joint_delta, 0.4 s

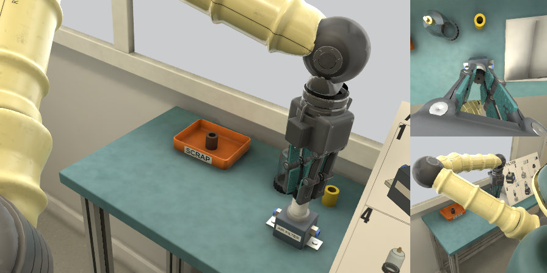R joints 118 -7 -90 130 66 -75 120, 330 -617 911, 0 0 -100, -86 -50 0, 20. Torso joints 459. Camera -217 -425 1353, 84 -4 -54, -2 -100 5

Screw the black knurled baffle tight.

R475497485501508480671480
